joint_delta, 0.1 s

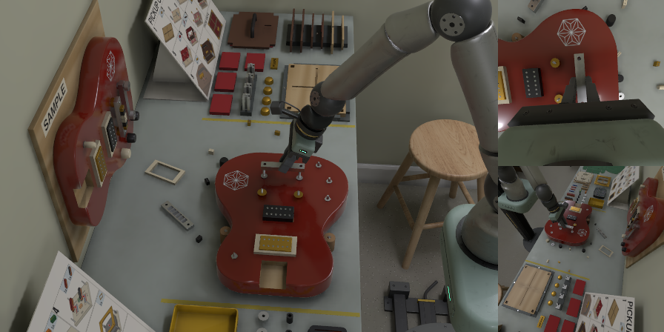R joints 29 23 3 123 35 15 -59, 502 -183 108, 40 0 -92, 0 -100 0, 17. Torso joints 506. Base. Camera 458 931 1207, 8 -70 -70, -100 -10 -2

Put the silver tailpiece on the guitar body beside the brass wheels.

R502504503498501498497483 B500500500
